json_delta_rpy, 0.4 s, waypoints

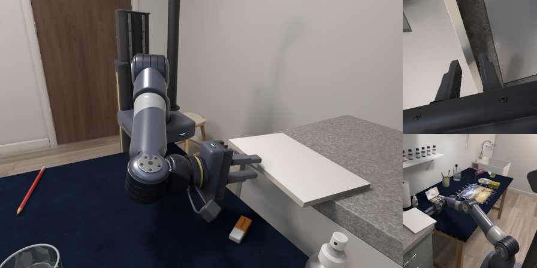R 708 -53 879, 17 98 -8, -1 -8 -100, 27. Camera 998 -402 1137, -74 54 -40, 56 83 8

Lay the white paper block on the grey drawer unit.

{"arm": {"position": {"x": 1.0, "y": 10.0, "z": 18.8}, "rotation": {"roll": -7.9, "pitch": 1.5, "yaw": 0.0}}}
